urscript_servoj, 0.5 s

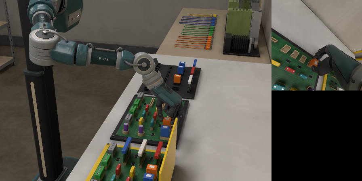R joints 66 63 -76 81 65 -50 24, 620 -379 69, -6 -4 -100, 100 0 -6, 23, tips 15 25 124, 24 63 125, 7 63 125, -10 43 55, -22 41 51. Torso joints 770. Base. Camera 792 -1431 697, -24 87 -44, 96 26 0
servoj([1.1604, 1.0991, -1.3337, 1.4201, 1.1376, -0.8813, 0.4102])
rq_move(195)
set_thumb([0.015, 0.025, 0.124])
set_index([0.024, 0.063, 0.125])
set_middle([0.007, 0.063, 0.125])
set_ring([-0.010, 0.043, 0.055])
set_little([-0.022, 0.041, 0.051])
set_torso([0.770])
set_base([0.000, 0.000, 0.0000])

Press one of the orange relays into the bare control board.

servoj([1.1299, 1.0736, -1.3392, 1.3798, 1.1302, -0.8479, 0.4034])
rq_move(235)
set_thumb([0.017, 0.049, 0.118])
set_index([0.022, 0.051, 0.121])
set_middle([0.006, 0.051, 0.120])
set_ring([-0.010, 0.044, 0.055])
set_little([-0.021, 0.041, 0.051])
set_base([0.000, 0.000, -0.0003])
